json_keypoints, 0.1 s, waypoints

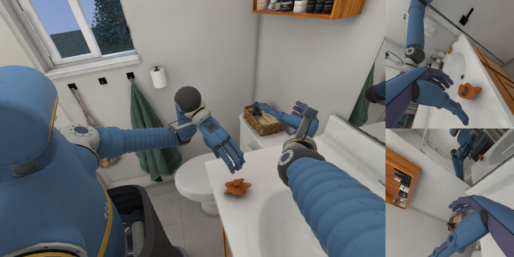R 689 -10 1146, 9 99 10, 96 -6 -29, 116, tips 15 -27 139, 23 111 142, 6 111 142, -11 111 137. L 509 -2 992, 27 -16 -95, -14 97 -20, 78, tips 15 4 142, 23 -88 142, 6 -88 142, -10 -89 137. Camera 330 -376 1436, 19 79 -58, 94 -33 -14
{"right": {"points": [677.9, -129.3, 1134.9, 623.8, -6.2, 1166.0, 754.0, -14.5, 1126.9], "thumb": [15.0, -27.0, 138.7], "index": [23.0, 110.7, 142.2], "middle": [6.1, 110.9, 142.1], "ring": [-10.5, 111.5, 137.5]}, "left": {"points": [476.6, 17.4, 1106.2, 502.0, 45.3, 982.3, 515.6, -49.3, 1002.2], "thumb": [14.8, 4.5, 141.8], "index": [23.3, -88.2, 141.9], "middle": [6.5, -88.2, 141.8], "ring": [-10.4, -88.7, 137.4]}}

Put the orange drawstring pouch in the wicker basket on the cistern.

{"right": {"points": [677.9, -129.8, 1134.6, 623.9, -6.6, 1165.6, 754.1, -15.1, 1126.6]}, "left": {"points": [464.2, -9.8, 1115.9, 490.5, 18.8, 992.3, 500.1, -76.7, 1010.9], "thumb": [14.8, 5.0, 141.6], "index": [23.3, -88.2, 141.7], "middle": [6.5, -88.4, 141.8], "ring": [-10.4, -88.9, 137.4]}}
